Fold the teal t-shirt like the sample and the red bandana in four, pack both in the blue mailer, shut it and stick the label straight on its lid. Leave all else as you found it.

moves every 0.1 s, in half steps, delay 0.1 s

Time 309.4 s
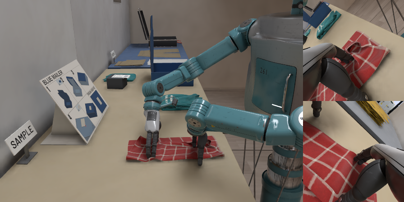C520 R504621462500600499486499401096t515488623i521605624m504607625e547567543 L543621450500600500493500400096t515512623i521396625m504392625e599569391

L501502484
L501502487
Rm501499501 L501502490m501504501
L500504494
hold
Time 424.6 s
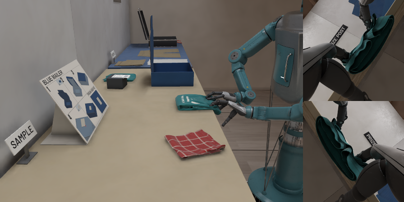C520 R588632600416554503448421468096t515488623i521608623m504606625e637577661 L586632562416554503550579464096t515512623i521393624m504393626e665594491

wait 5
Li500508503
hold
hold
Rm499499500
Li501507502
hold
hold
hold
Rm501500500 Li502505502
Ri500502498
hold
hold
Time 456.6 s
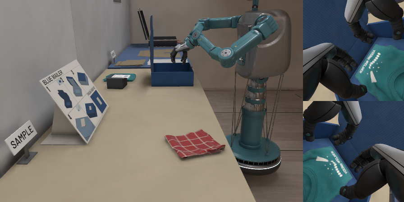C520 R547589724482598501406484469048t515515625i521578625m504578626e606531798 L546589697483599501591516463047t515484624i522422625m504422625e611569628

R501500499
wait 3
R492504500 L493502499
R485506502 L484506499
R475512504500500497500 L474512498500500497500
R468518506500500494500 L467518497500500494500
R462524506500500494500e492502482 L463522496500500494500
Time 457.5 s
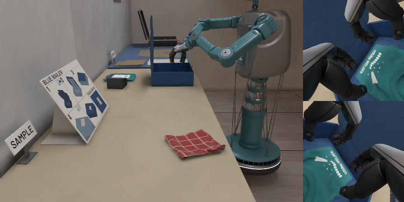C520 R544590724483599501406484469048t515515625i521578625m504578626e606532797 L543590697484599501591515462047t515484624i522422625m504422625e610569629

R459528506500500494500 L462528498500500494500
R461530505500498494500 L462530498500500494500
R463532505500498494500 L463532499500500494500
R468536503500500494500 L469534499500500494500
R472536501500500494500 L472538499500500494500
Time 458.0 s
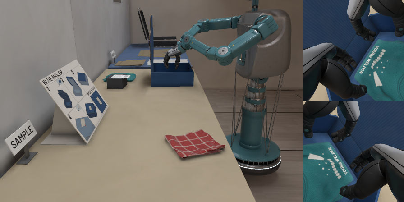C520 R534597726489599501406490468048t515515625i521578625m504578626e604534791 L533597697490599500592510462047t515484624i522422625m504422625e608567634

R475540501500500494500 L475540501500500494500
R475542501500500494500 L475542501
R477546501500500494500 L480546501500500497500
R486546501498500496500 L484546499500500494500
R492544500 L492544500
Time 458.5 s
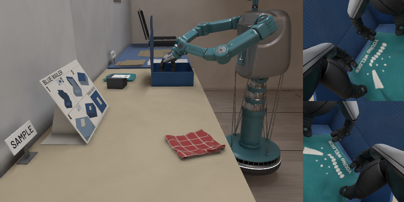C520 R527608726495600500405496468048t515515625i521578625m504578626e602540783 L527608697495600500593505462047t515484624i522422625m504422625e606566640

R494538500e501516482 L496536502
R500530500 L500530500
R500518500 L500520500
R500512500 L500512500
L500504500
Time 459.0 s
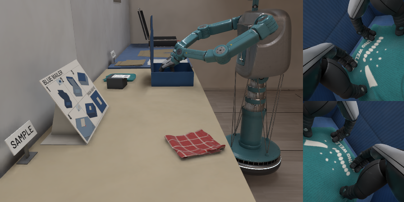C520 R526617726496600500405496468048t515515625i521578625m504578626e602545779 L525617697496600500593503462047t515484624i522422625m504422625e607567643

Lt500501500i499500500
Lt500501501
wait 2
R500502500501502499500 L500502500t500501500
R500504500 L500506500i500499501
R499506501t500500499 L500508500
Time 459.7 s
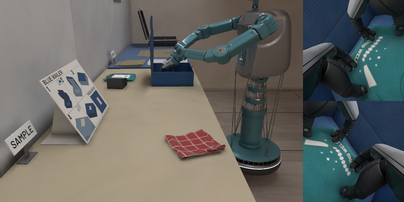C520 R526618726496600500405497469048t515515625i521578625m504578625e602545779 L526617697496600500593503462047t515484625i521422625m504422625e607568643

Rm500500499 Lt499502500
R501502501i500500501 L500504500
R500502500t501500500 Lt500502500
Rm500501500 L499502499500498500500
Rm500500501
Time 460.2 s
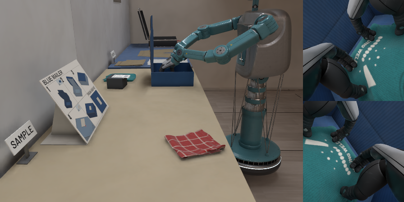C520 R527618726497600500405497469048t515516624i521579626m504578625e602545779 L526618697496600500593503462048t515485624i521422626m504422625e607568644

R499504501t501500501 Li501500499
R496504502 L496504499
R492504500i500499499 L493504499
R489504501 L490502499
R489502501i500500499 L489502501
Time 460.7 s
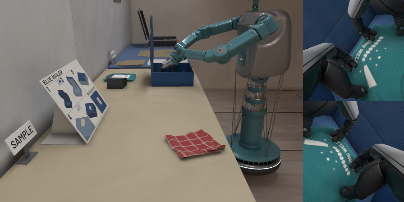C520 R526618726497600500405497469048t515515625i521578626m504578625e602545778 L525618697496600500593503463048t515486624i522422625m504422625e607567644

R489502501t500501500i500501500m500501500 L487504499
R489504501i500502500 L487502499t500499500i500498501m500499501
R489504501 L487502499t500498500
R487502502t499502500 L489502501i499498501
R487502502500500500500 L489502501t500497500
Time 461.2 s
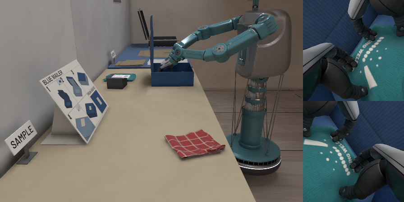C520 R523618726497600500405497469049t516514625i521578625m504578625e602546775 L522618697496600500593503463050t515487624i522422626m504422626e606565647

R487504502m500501500 L487502499
R489504501 L487502499
R489502501 L487502499
R492502500i500501501 Lt500498500i500500499
hold
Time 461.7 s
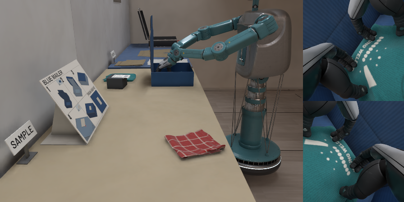C520 R521618726497600500405497469048t515515625i521578625m504578625e602547772 L520618697496600500593503463049t515485624i521421626m504422626e605563650

Lt499497500
hold
Rt499502499 Lm500500499
L499504499
R499502501t499501499m500501500 L499502499t500499500m500499500
R500494500i501501499 L500494500m500499500
R501482501500500503500t500499500i501502499m500502500 L501482499500500503500t500501500i501499501m500498501
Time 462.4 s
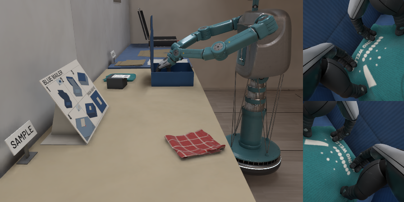C520 R520618726497600500405497469048t515516624i521579626m504579625e602547772 L519618697496600500593503463048t515484625i521421625m504421625e604563650

R506468500500500506500i500503499 L506468500500502506500t500502500m500499500
R511454499500500508500t500496501m500502500 L511456499502502507500t500503500i500498500m500498500
R518444501500500508500 L517446499502500507500t500504500m500498500
R524438500500500506500t501497500m500502500 L523440499500500506500
R531436499499500504500t501497500i500502501m500503500 L530438497499500504500t500504500i500497500m500497500
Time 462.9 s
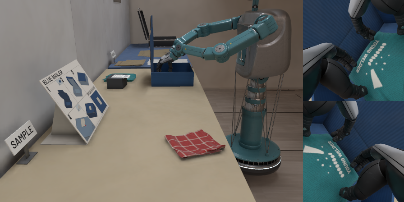C520 R523607726491600501405492469054t514512624i521581625m504581625e602541780 L522607697491600501592509463053t515487625i521419625m504419625e605565643

R538438500499500504500e505458542 L535438497499500504500t500502500m500498500
R543444501502500504500t500496500i500503500m500503500 L542442498502500504500t500504500i500496500m500496500
R545452501500498503500t500498500i500502500 L545450498502500504500t500502500i500498500m500498500
R544466499500496500500t500496500i500504500m500503500 L548466498501496501500t500504500i500496500m500496500
R540478504501492499500t500498500i500502500 L550480499501492499500i500498500m500498500
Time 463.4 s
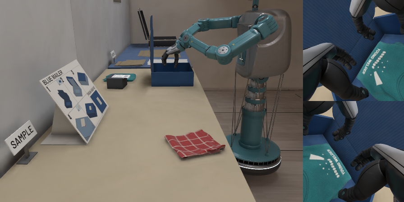C520 R534592726487599500406487469061t515509624i521585625m504585625e604532792 L532592696486599501592513463061t515491625i521415625m504415625e607566634

R537486507501488499500t500496500i500503500m500504500 L554488503500490497500t501504500i500496500m500496500
R536490511501486496500 L557490506501486496500i500498500m500498500e507510493
R536494517501484496500t500496500i500504500m500504500 L563492508501484496500t500504500i500496500m500496500
R535494521501484496500t500498500i500502500m500502500 L564494507500484494500t500503500
R532496521501486496500t500497500i500503500m500503500 L563496508500486494500t500503500i500497500m500497500
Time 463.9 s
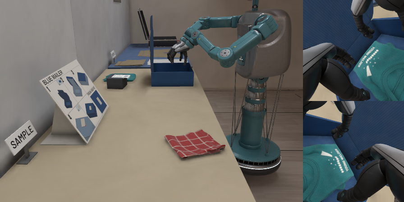C520 R544589729489599500410490458070t515504624i521589626m504590625e607529800 L548589697488599501596511474070t515496625i521411625m504411625e610570631

R526498519501488496500i500502500 L556498510501488496500t500502500i500498500m500498500
R519500515501490496500t500498500i500502500 L544500508500492497500t500502500
R512500511 L531500507500494497500
R507500507501496499500t500499500 L516500503
hold
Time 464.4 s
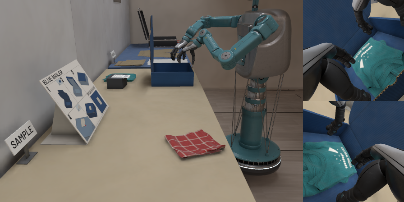C520 R549588733491600500414492450075t515502624i521592626m504592625e611528807 L560588699491600501598509483075t515499625i521408625m504408625e613573633

hold
hold
B500502500
B500505500
B499509500
B499514500
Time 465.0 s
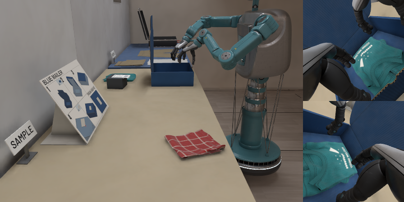C520 R549588732491600500414493449076t515501624i521592626m504592625e611527806 L560588698491600500598509483076t515499625i521408625m504408625e613574632

B499520500
B498525500
B498529500
B498534500
B498538500
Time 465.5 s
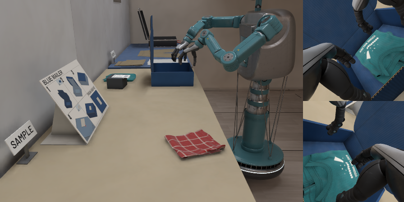C520 R550588719491600500414493449076t515501624i521592626m504592625e612527795 L560588685491600500598509483076t515499625i521408625m504408625e613574620

B497542499
B497546499
B497550500
B496554500
R499500499 B496557500
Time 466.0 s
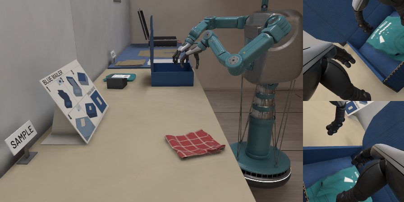C520 R551588694491600500414493449076t515501624i521592626m504592625e612527771 L561588660491600500598509483076t515499625i521408625m504408625e614574597

B496560500
B496563500
B496565499
B496568499
B495570500
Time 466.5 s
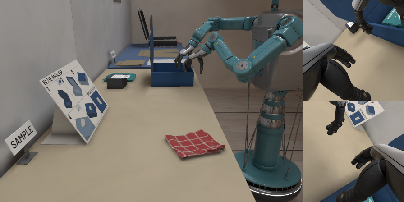C520 R552588660491600501414493450076t515501624i521592626m504592625e614527738 L562588626491600500598509482076t515499625i521408625m504408625e615574563

B495571500
B495572500
B495573499
B495574499
B496574500
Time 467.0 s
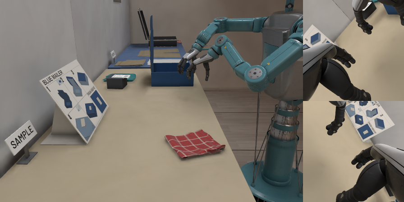C520 R553588621491600501414493450076t515501624i521592626m504592625e615527698 L563588586491600500598509482076t515499625i521408625m504408625e616574524

B496574500
B495574500
B495573499
B495572499
B495570500
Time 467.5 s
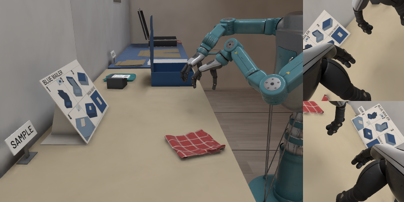C520 R554588580491600501414493450076t515501624i521592626m504592625e616527658 L565588546491600501598509482076t515499625i521408625m504408625e617574484

B495568500
B496566500
B496564499
B496562499
B496559500
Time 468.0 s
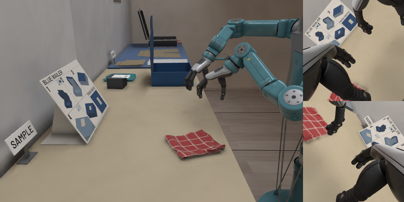C520 R555588544491600501414493450076t515501624i521592626m504592625e618527621 L565588510491600501598509482076t515499625i521408625m504408625e618574446

B497555500
B497552500
B497548500
B497544500
B497540500
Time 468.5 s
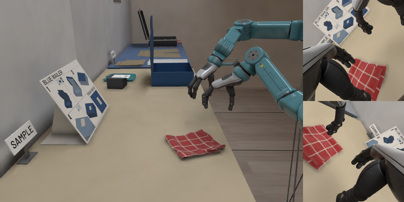C520 R556588515491600501414493450076t515501624i521592626m504592625e618527591 L566588481491600501598509482076t515499625i521408625m504408625e619574417

B497536499
B498531499
B499526500
B499522500
B499517500
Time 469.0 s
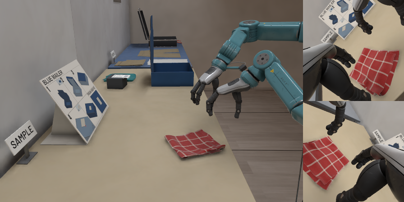C520 R556588498491600501414493450076t515501624i521592626m504592625e619527572 L567588463491600501598509482076t515499625i521408625m504408625e619574398

B499512500
B499507500
hold
hold
R500508503500498500500 L500508503500498500500
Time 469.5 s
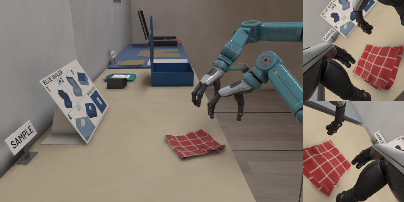C520 R557588493491600501414493450076t515501624i521592626m504592625e619527567 L567588459491600501598509482076t515499625i521408625m504408625e619574392

R499518504500496497500 L502518504500496497500
R499530504500494494500 L502530507500494494500
R500538506500494494500 L500538508500492494500
R499548507500492494500 L502548510500492494500
R499554507500490494500 L502554510500490494500
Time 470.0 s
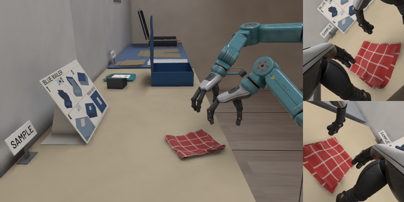C520 R557595495495600500416496446076t515501624i521592626m504592625e619530567 L567595461495600500599505487076t515499625i521408625m504408625e621576394

R500558506500490492500 L500556508501488493500
R499556504500490492500 L502556507501490493500
R497556503500490494500e494518486 L502556504500492494500
R499556501500492494500 L499556501500492494500
R500550500 L500550500500496494500
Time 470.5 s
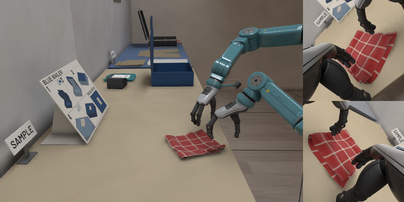C520 R557610496501600500421501439076t515501624i521592626m504592625e618536564 L568610462501600500600499496076t515499625i521408625m504408625e624580398

R500544500500500497500 L500544500
R500534500 L500534500
R500524500 L500524500
R499512501 L500510500500500500500
L500502500
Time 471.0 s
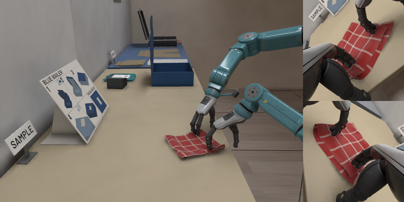C520 R557620496503600500421503438076t515501624i521592626m504592625e617541561 L568620462503600500600497497076t515499625i521408625m504408625e627583399

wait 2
R501502499 L499502499
R501506499499500499500 L499506499
R501506499 L500508497
R500504500 L500506500
R500506500 L500506500m500499500
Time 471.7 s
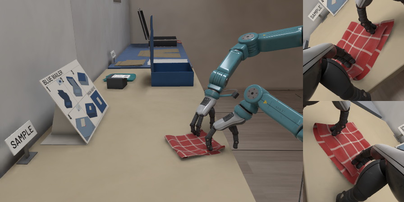C520 R557620496504600499421502438076t515501624i521592626m504592625e617542561 L567620462503600500600497497075t515499625i521408625m504408625e627583399

hold
Rm501501501 L501504499500500497500
hold
R504504498m501502501 L501506499
R510506498501504499500 L504506496501504499500
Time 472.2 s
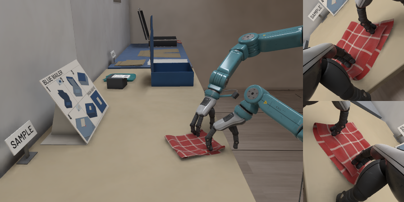C520 R556620496503600499421502438075t515501624i521592626m504591625e617542561 L568620462503600500600497497076t515499625i521408625m504408625e627583399

R515506498501506499500 L508506494501506499500m500499501
R517506496503506497500 L510506492500506497500
R517506496501506496500 L510506492500506497500
R517506496500506497500 L508506491500506497500
R520506496501506499500m500498500 L508506494500506497500
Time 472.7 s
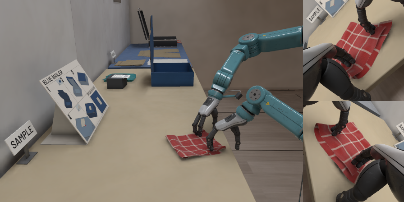C520 R559620495503600499419502442077t515501624i521592626m504594625e618543562 L569620461503600500600497492077t515499625i521408625m504406625e628584396

R517506496501506499500 L508506494500506497500m500502500
R517506496501506496500 L510506492500506497500m500503500
R517504496501506496500m500498501 L510506492500506497500
R518506498501506499500m500498501 L508506494500506500500
R517506496501506499500m500497501 L511506494499506504500m500503501
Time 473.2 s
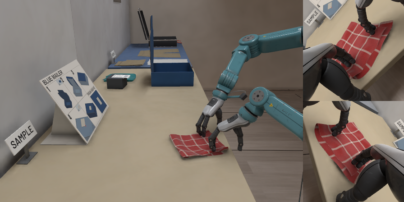C520 R563620494503600499416502447077t515501624i521592626m504594625e620544564 L571620459502600500599498486077t515499625i521408625m504406625e629584393

R517506496501506499500 L511508494499506510500
R517506496500506497500 L511510494501506514500
R518506498500508497500 L511510494499506516500
R518506498503508497500 L511508494499506516500m500502500
R517506496503506497500 L511508494501506517500
